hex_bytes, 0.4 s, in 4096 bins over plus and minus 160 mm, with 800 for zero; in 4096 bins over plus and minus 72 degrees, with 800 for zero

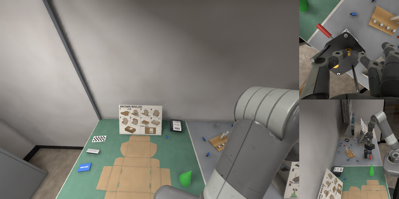R 578 660 229, -5 99 15, 75 -6 65, 6, tips 0 -16 174, 30 98 175, 0 14 177, -30 108 170. Base. Camera 903, 0 62 79, 100 0 0

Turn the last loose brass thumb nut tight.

81D7FB7AB856796487E548007A282180091F72C8008898358008B376E800800800
